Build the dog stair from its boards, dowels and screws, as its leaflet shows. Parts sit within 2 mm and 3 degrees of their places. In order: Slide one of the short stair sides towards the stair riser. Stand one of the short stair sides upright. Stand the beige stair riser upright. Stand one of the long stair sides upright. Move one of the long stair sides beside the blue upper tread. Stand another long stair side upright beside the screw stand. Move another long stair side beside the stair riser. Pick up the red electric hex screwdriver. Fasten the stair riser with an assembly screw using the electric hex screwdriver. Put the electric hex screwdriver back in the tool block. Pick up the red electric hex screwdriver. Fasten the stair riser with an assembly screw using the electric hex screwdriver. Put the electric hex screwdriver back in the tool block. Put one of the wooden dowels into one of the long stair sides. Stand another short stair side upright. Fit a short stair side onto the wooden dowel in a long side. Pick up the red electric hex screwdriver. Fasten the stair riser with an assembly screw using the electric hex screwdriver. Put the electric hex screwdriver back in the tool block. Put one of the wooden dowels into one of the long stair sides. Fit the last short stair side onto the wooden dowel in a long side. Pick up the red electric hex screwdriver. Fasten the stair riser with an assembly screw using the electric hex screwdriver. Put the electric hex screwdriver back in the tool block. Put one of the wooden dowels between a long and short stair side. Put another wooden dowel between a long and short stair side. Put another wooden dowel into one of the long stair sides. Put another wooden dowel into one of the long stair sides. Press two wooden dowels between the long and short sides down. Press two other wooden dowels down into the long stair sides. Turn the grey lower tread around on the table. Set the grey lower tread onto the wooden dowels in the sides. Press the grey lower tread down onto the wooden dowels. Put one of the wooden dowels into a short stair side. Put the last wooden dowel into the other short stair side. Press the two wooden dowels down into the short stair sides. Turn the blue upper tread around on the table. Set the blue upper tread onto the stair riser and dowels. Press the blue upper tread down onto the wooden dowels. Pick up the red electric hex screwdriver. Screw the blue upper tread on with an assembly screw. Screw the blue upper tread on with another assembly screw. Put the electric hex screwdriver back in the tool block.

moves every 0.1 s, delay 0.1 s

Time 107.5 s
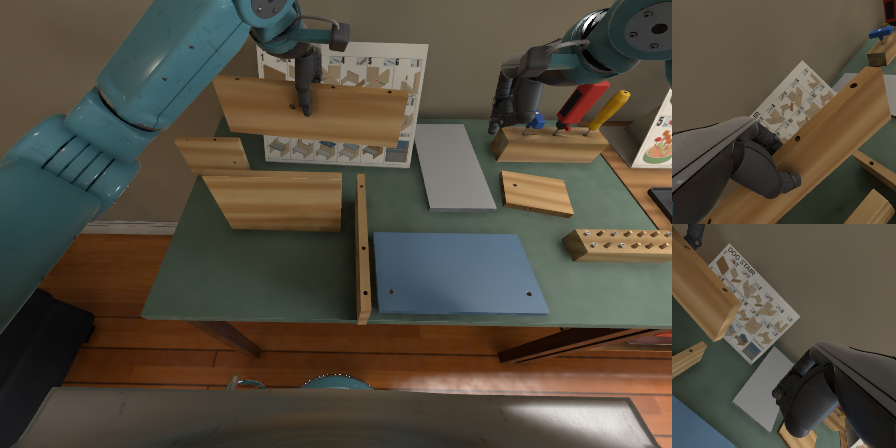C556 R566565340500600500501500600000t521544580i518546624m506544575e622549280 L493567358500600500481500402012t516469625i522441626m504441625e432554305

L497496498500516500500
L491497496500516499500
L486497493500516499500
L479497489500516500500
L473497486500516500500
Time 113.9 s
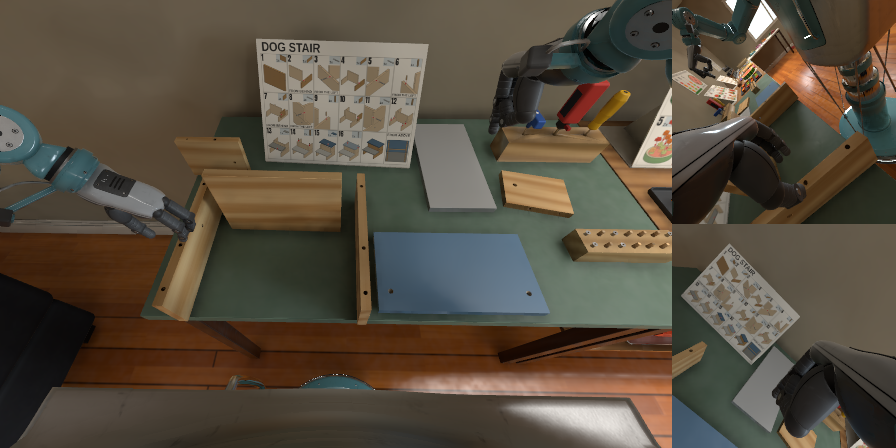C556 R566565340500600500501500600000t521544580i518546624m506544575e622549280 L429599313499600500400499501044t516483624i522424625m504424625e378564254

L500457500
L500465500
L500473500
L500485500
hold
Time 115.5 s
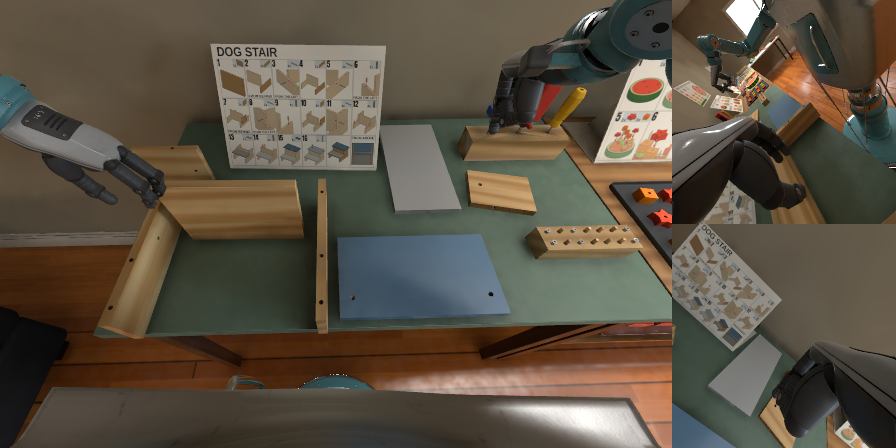C556 R566565340500600500501500600000t521544580i518546624m506544575e619549280 L429577313500600500400500501044t516483624i522424625m504424625e376558258

B514446478
B515442477
B515438475
B516435474
B517433473
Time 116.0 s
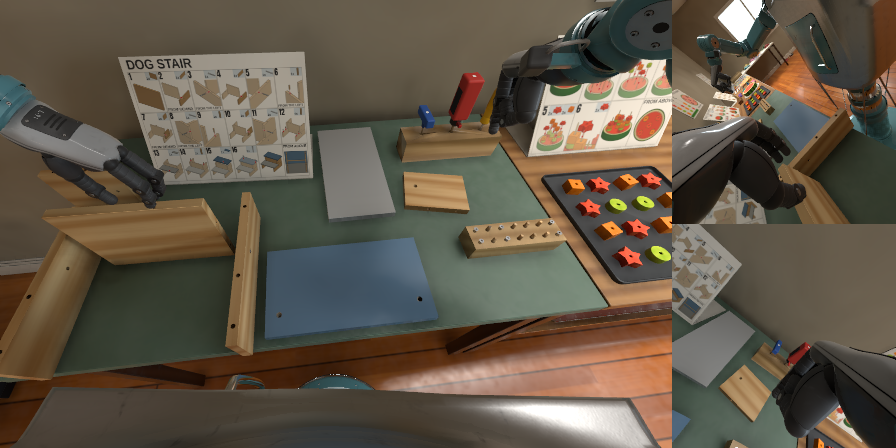C556 R566565340500600500501500600000t521544580i518546624m506544575e618549280 L429576313500600500400500501044t516483624i522424625m504424625e374558257

B517432473
B517431472
B517430472
B517430472
B517432472
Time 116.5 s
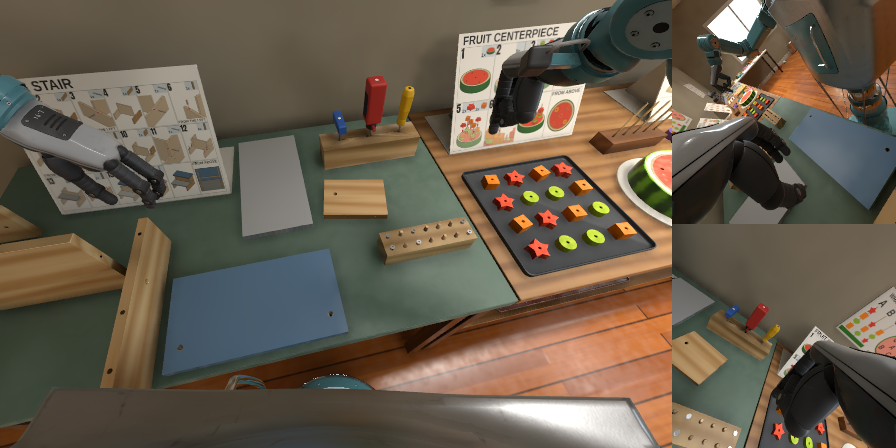C556 R566565340500600500501500600000t521544580i518546624m506544575e617549280 L429576313500600500400500501044t516483624i522424625m504424625e374558257

B517434473
B516436475
B515439476
B514443477
B513447478
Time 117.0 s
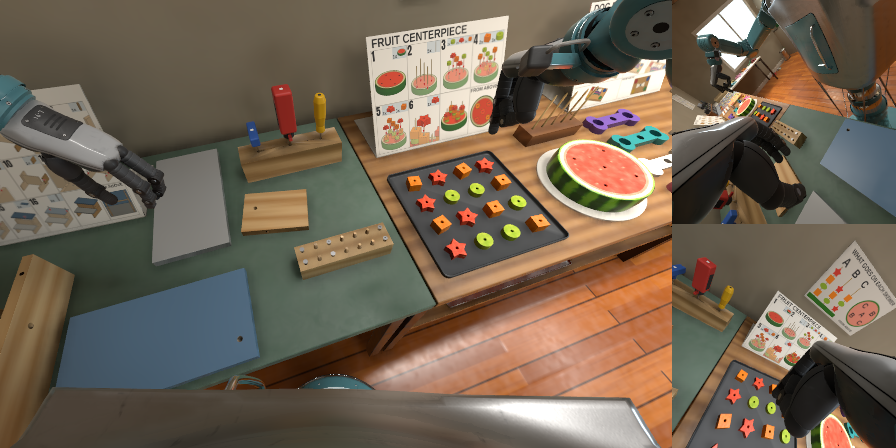C556 R566565340500600500501500600000t521544580i518546624m506544575e618549280 L429576313500600500400500501044t516483624i522424625m504424625e374558257

B512452480
B511457483
B510463485
B509469487
B507475490
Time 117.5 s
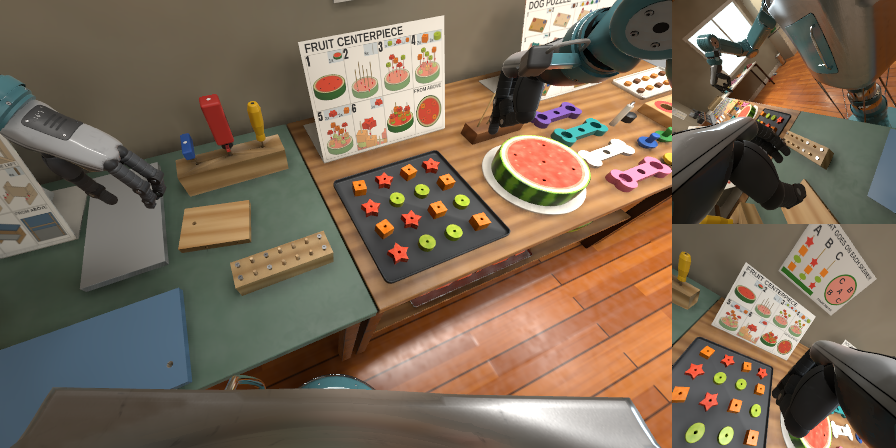C556 R566565340500600500501500600000t521544580i518546624m506544575e619549280 L429576313500600500400500501044t516483624i522424625m504424625e376558258

B505482493
B503489496
B501495498
hold
hold
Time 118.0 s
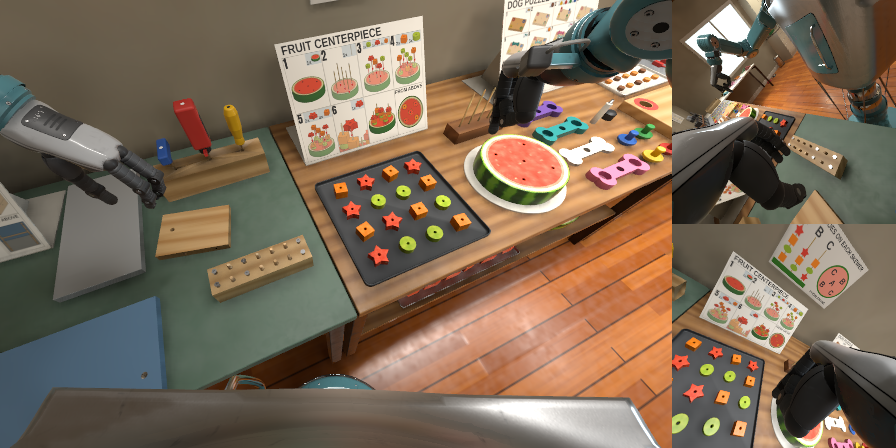C556 R566565340500600500501500600000t521544580i518546624m506544575e622549280 L429576313500600500400500501044t516483624i522424625m504424625e378558259

hold
hold
L499499509505496504500t500502500i500498500m500497500
L497498517509491509500t500507500i500493500m500493500
L496498521511489511500
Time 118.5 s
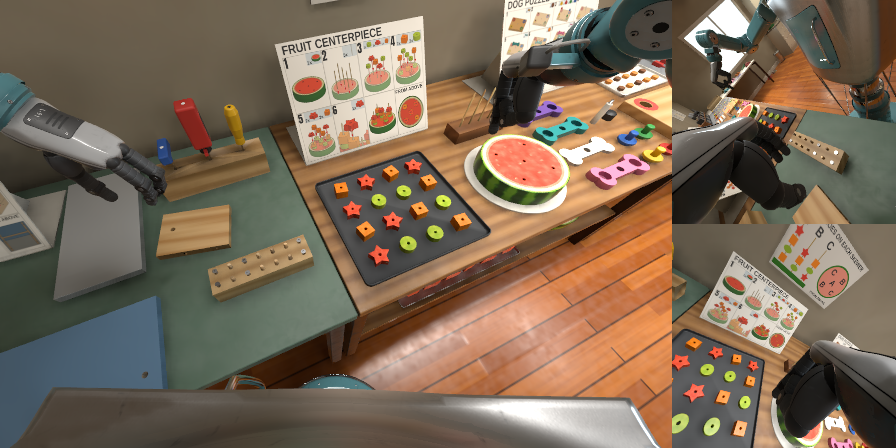C556 R566565340500600500501500600000t521544580i518546624m506544575e622549280 L428576317494600506400494495049t515485624i522421625m504421625e378557260

L496498521512489510500
L496498521512490510500
L496498521512490511500
L497498522512489511500
L497498522512489510500
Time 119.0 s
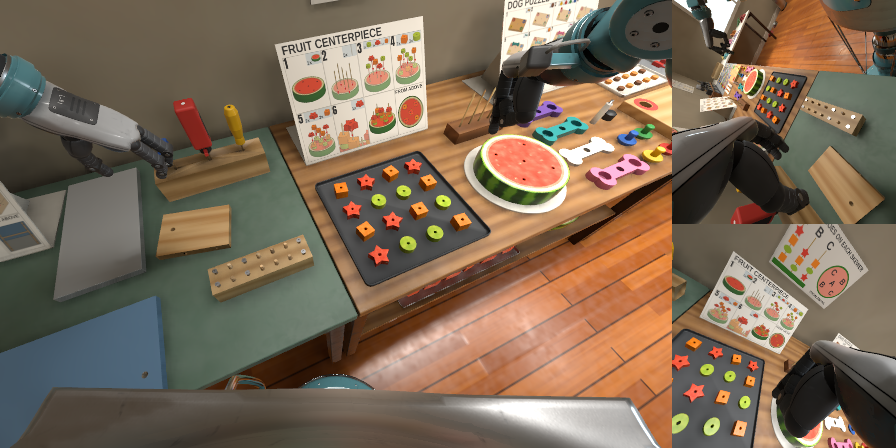C556 R566565340500600500501500600000t521544580i518546624m506544575e622549280 L426575327474594521405479475058t515490624i522417625m504417625e379556263

L496498522512490510500
L496499522512490511500
L497499522512489511500
L497499522512489510500
L496499522512490510500
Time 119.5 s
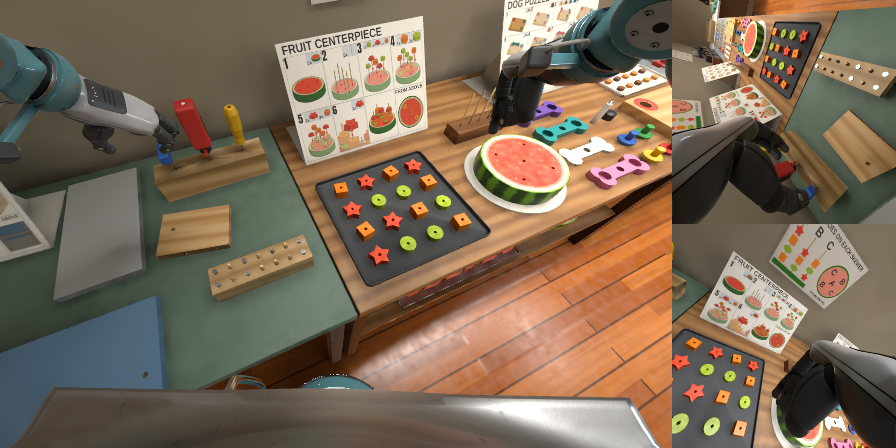C556 R566565340500600500501500600000t521544580i518546624m506544575e622549280 L422574341450580533419470450058t515490624i522417625m504417625e383558269

L496499522512490511500
L496499522512490511500
L496499523512489511500
L496500523512489511500
L497500523512490511500
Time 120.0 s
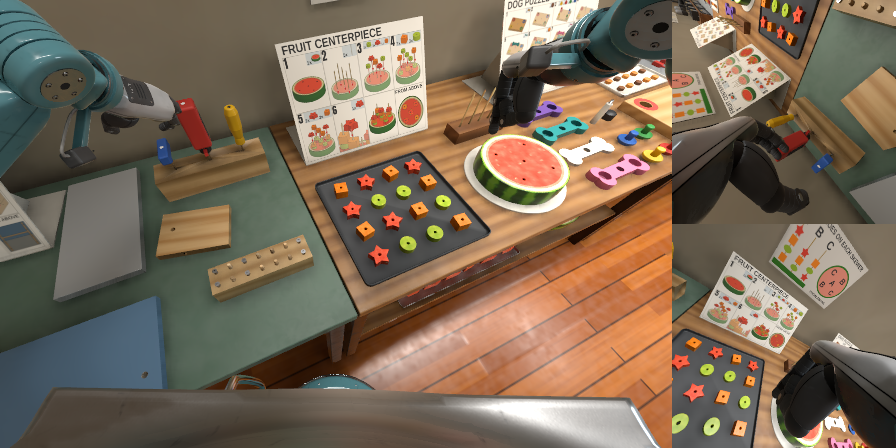C556 R566565340500600500501500600000t521544580i518546624m506544575e622549280 L420573352431563536435468431058t515490624i522417625m504417625e388561275

L497499523512490511500
L496500523512490510500
L496500523512489510500
L495500524512489511500
L496500524512490511500
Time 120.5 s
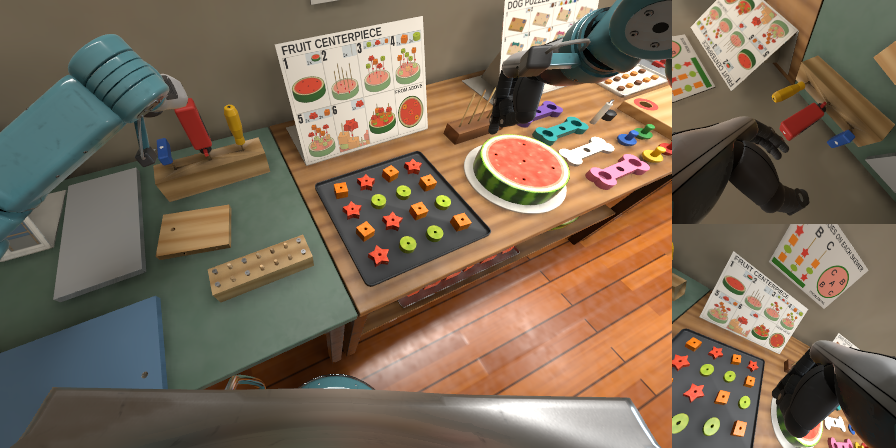C556 R566565340500600500501500600000t521544580i518546624m506544575e622549280 L417572363415541532455474414058t515490624i522417625m504417625e396564282

L496500524512490511500
L495500524512490511500
L495500524511490511500
L495500524511490511500
L495500524512489511500
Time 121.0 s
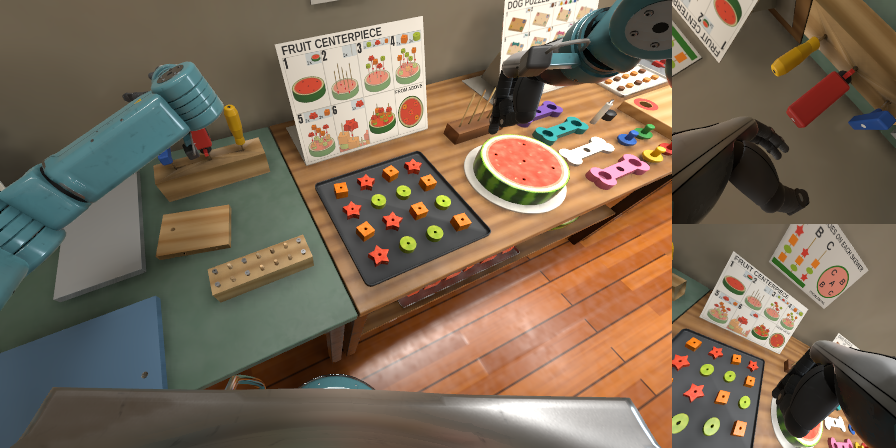C556 R566565340500600500501500600000t521544580i518546624m506544575e622549280 L414570376404517521477486404058t515490624i522417625m504417625e406567289

L495500524512490510500
L495501522510491509500
L497500514506494506500
hold
hold
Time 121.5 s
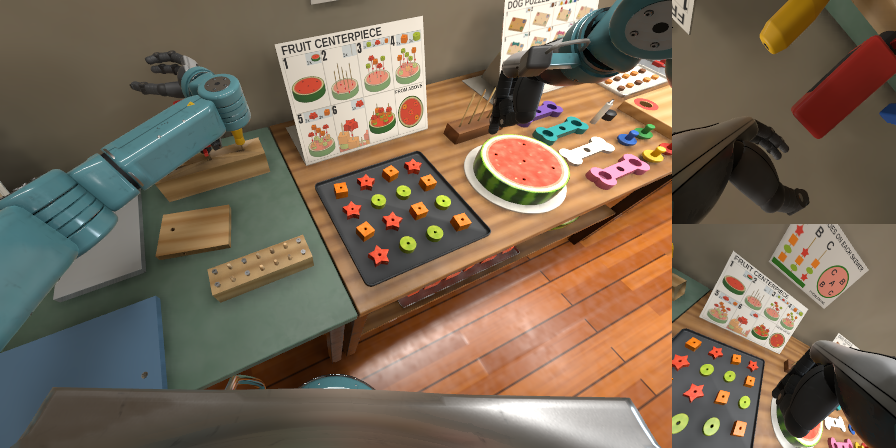C556 R566565340500600500501500600000t521544580i518546624m506544575e622549280 L412569385400500507493500400058t515490624i522417625m504417625e420566297

L498501500500501500500
hold
hold
L499509501
L498517501
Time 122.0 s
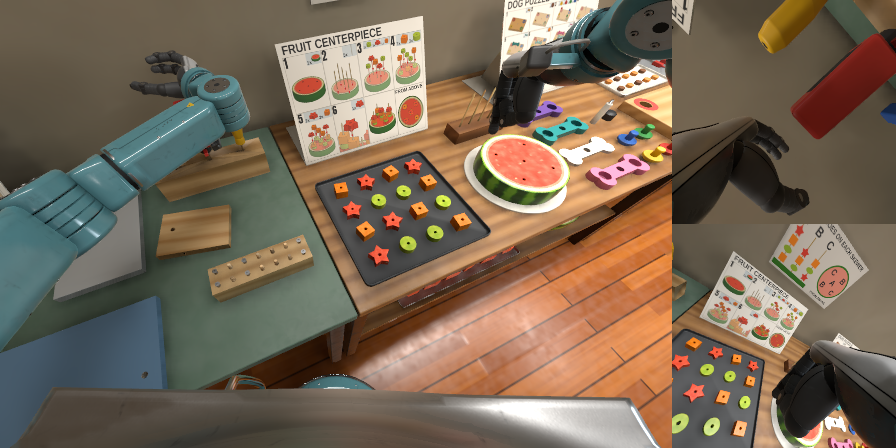C556 R566565340500600500501500600000t521544580i518546624m506544575e622549280 L411571385400500508492500400058t515490624i522417625m504417625e420567297

L499520501
L500516501
L500510500
hold
hold
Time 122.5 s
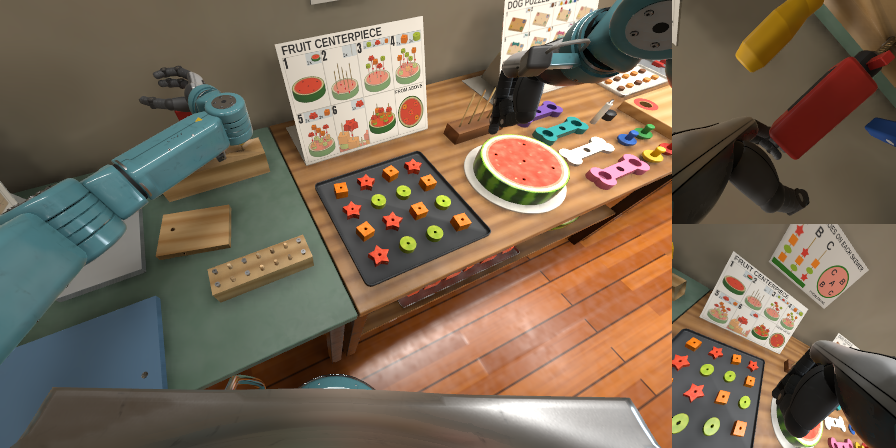C556 R566565340500600500501500600000t521544580i518546624m506544575e622549280 L411578385400500508492500400058t515490624i522417625m504417625e421569296

hold
L500501500
L500503500
L500506500
L501506500
L501506500
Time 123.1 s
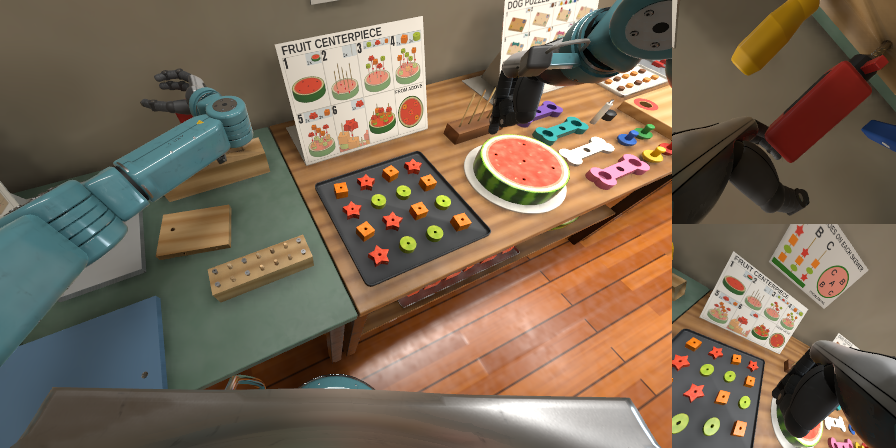C556 R566565340500600500501500600000t521544580i518546624m506544575e622549280 L411579385400500508492500400058t515490624i522417625m504417625e422570296

L500506500
L499506500
L500506500
L500505500
hold
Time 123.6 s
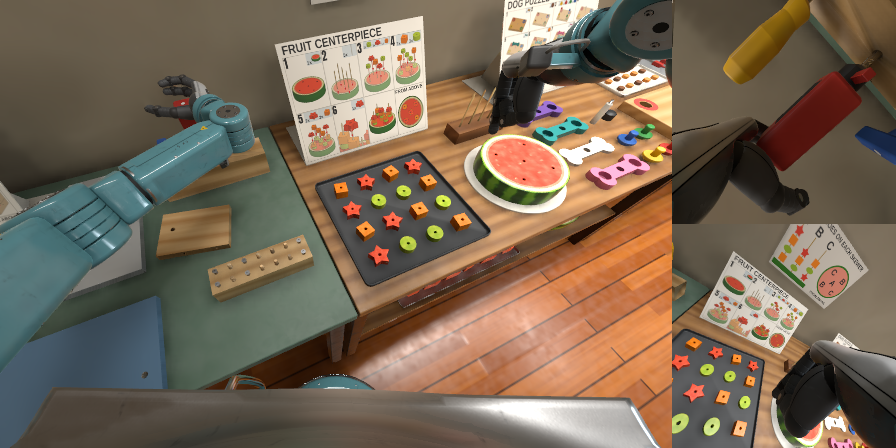C556 R566565340500600500501500600000t521544580i518546624m506544575e622549280 L411582385400500508492500400058t515490624i522417625m504417625e423571295

hold
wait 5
L500511500
L500523500
L500531500
L500532500
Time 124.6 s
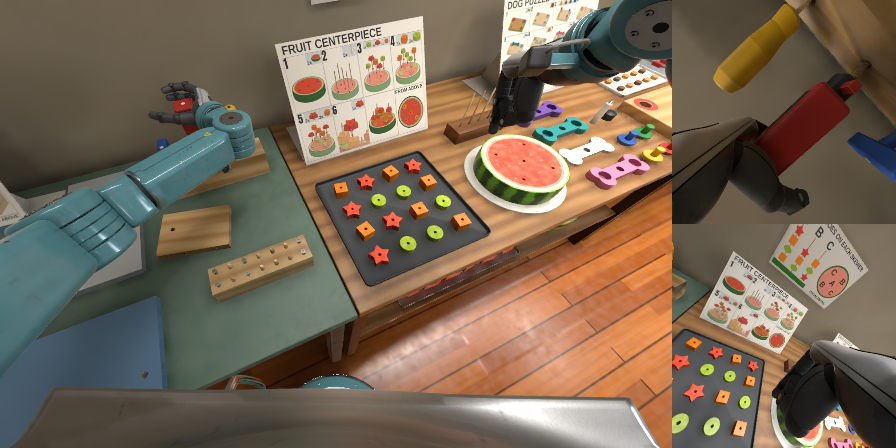C556 R566565340500600500501500600000t521544580i518546624m506544575e622549280 L411589385400500508492500400058t515490624i522417625m504417625e426574295

L499531499
L499528500500500500500
L496521500
L494514501
L496507500
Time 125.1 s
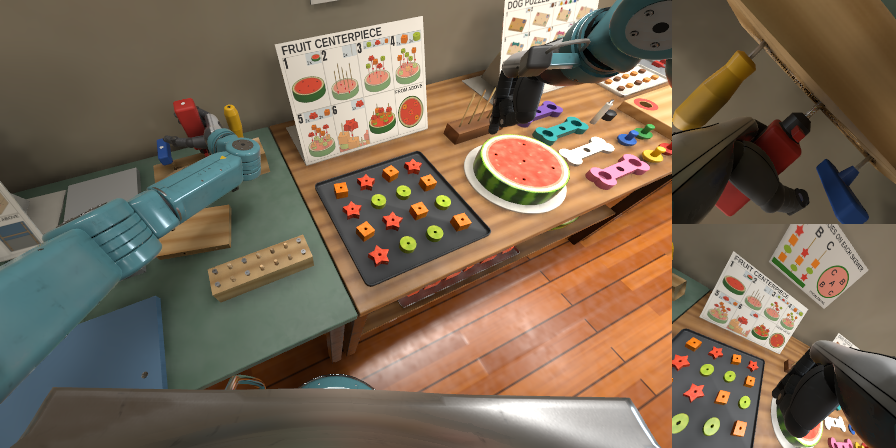C556 R566565340500600500501500600000t521544580i518546624m506544575e622549280 L410601385400500507493500400058t515490624i522417625m504417625e431576294

L499503500
hold
hold
hold
Lt500488500i499508500m500509500
Lt500484501i500514502m500514502
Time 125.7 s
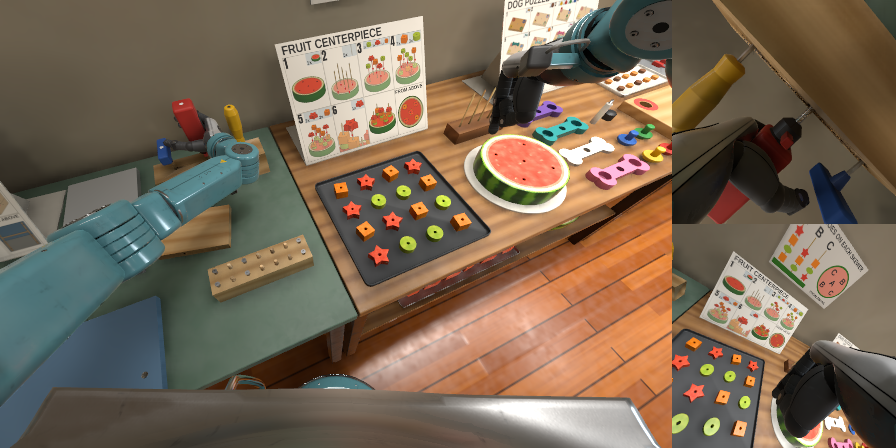C556 R566565340500600500501500600000t521544580i518546624m506544575e622549280 L409603385400500507493500400058t515490624i522417625m504417625e431577294

Li500524495m500523492
Li500524494m501523491
Lt499493499i500523492m501522489
Lt499490498i499521489m501519487
Lt499488498i497520488m501516488
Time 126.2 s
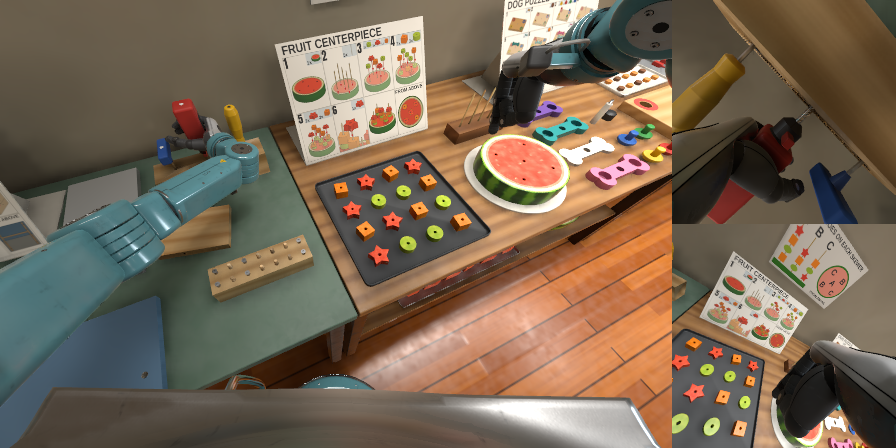C556 R566565340500600500501500600000t521544580i518546624m506544575e622549280 L409603385400500507493500400012t515476625i522447620m505450616e431577294

Lt499487498i496517488
L499500499t499487498m500504497
Lt500487498
hold
hold
